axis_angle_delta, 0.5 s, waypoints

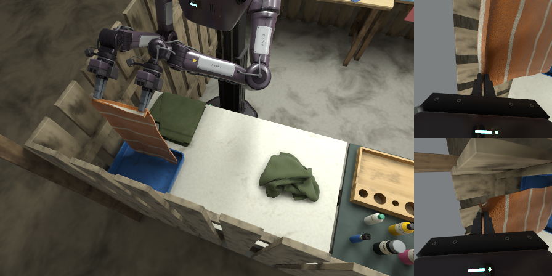R 634 -177 486, 86 12 -49, -48 -7 -87, 4. L 608 12 486, 86 12 -49, -49 -7 -87, 4. Base. Camera 899 511 1211, -35 -29 -89, -48 87 -9

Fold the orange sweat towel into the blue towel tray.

right position: -2.7 -0.5 0.1; rotation: 0.13 -0.45 -0.89 0.2; gripper: 0.4
left position: -2.7 -0.3 0.1; rotation: 0.75 -0.12 0.65 0.2; gripper: 0.4
base: 0.0 0.0 0.0
